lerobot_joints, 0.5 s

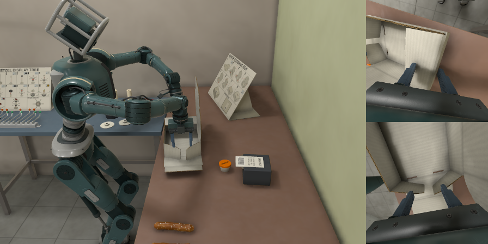R joints 96 36 -110 100 -89 73 -26, 461 -147 85, 1 0 -100, 100 -2 1, 68. L joints 86 45 -100 106 -93 57 -122, 463 112 86, 13 -36 -92, 6 93 -35, 55. Torso joints 385. Base. Camera 438 -1432 872, 2 88 -47, 100 -5 -4
{"right_j1.pos": 95.6, "right_j2.pos": 35.9, "right_j3.pos": -109.7, "right_j4.pos": 100.0, "right_j5.pos": -88.8, "right_j6.pos": 72.5, "right_j7.pos": -25.7, "right_grip.pos": 61, "left_j1.pos": 85.7, "left_j2.pos": 45.3, "left_j3.pos": -99.7, "left_j4.pos": 106.2, "left_j5.pos": -92.5, "left_j6.pos": 56.6, "left_j7.pos": -121.8, "left_grip.pos": 50, "t1.pos": 385.3, "forward.pos": 0.0, "left.pos": 0.0, "turn_left.pos": 0.0}

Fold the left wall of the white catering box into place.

{"right_j1.pos": 94.3, "right_j2.pos": 35.7, "right_j3.pos": -110.7, "right_j4.pos": 100.0, "right_j5.pos": -89.7, "right_j6.pos": 71.5, "right_j7.pos": -25.3, "right_grip.pos": 63, "left_j1.pos": 89.0, "left_j2.pos": 34.6, "left_j3.pos": -106.8, "left_j4.pos": 110.5, "left_j5.pos": -116.8, "left_j6.pos": 67.3, "left_j7.pos": -97.5, "left_grip.pos": 50, "t1.pos": 384.2, "forward.pos": 0.0, "left.pos": -0.1, "turn_left.pos": 0.0}
